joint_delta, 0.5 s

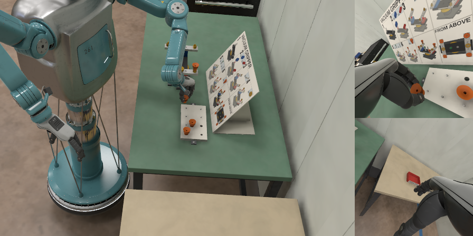R joints 9 143 -42 129 -31 5 157, 338 -455 1153, 0 0 -100, 100 0 0, 96, tips 15 -12 123, 21 106 124, 4 106 125. L joints 85 14 -109 83 -113 101 -26, 478 156 960, 1 0 -100, -16 -99 0, 23, tips 15 -27 124, 21 -64 125, 4 -65 125. Torso joints 415. Base. Camera 973 -1061 2198, -27 63 -72, 88 47 8

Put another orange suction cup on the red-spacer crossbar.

R504503501500500504501500 L663637422787661513691485t502480494i500513496m500507497 T498 B500500500
